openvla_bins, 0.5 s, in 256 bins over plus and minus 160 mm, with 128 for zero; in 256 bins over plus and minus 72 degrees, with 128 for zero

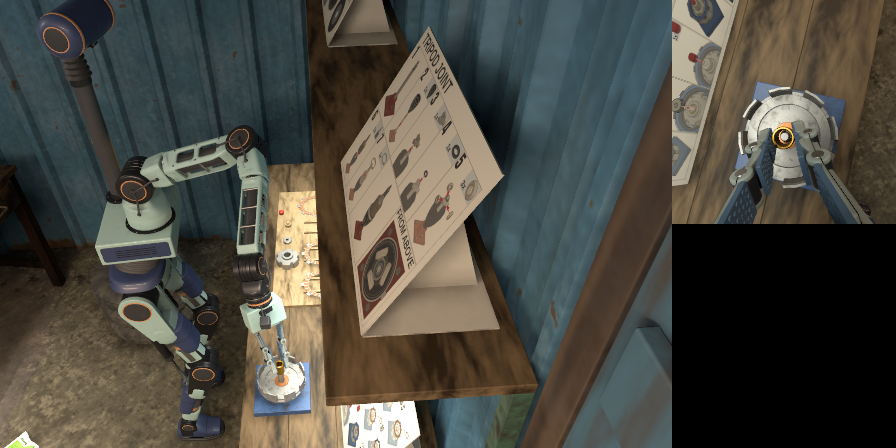R -150 360 1442, 21 91 35, -86 35 -38, 22. Base. Camera 2135, -2 -76 -65

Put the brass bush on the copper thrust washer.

128 150 146 128 128 128 23 128 128 128
